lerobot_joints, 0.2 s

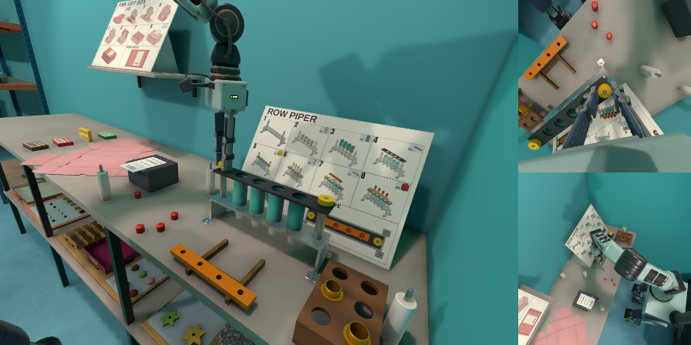R joints -29 42 -56 106 43 55 160, 497 -102 969, 1 0 -100, 43 90 0, 28. Torso joints 399. Base. Camera 89 -453 1165, 79 48 -39, 54 -83 8
{"j1.pos": -29.3, "j2.pos": 42.5, "j3.pos": -56.1, "j4.pos": 106.0, "j5.pos": 42.9, "j6.pos": 55.3, "j7.pos": 159.6, "grip.pos": 20, "t1.pos": 398.9, "forward.pos": 0.0, "left.pos": 0.0, "turn_left.pos": 0.0}

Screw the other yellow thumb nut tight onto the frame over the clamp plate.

{"j1.pos": -28.8, "j2.pos": 42.3, "j3.pos": -55.9, "j4.pos": 105.9, "j5.pos": 43.2, "j6.pos": 55.4, "j7.pos": 159.3, "grip.pos": 13, "t1.pos": 399.0, "forward.pos": 0.1, "left.pos": 0.0, "turn_left.pos": 0.0}
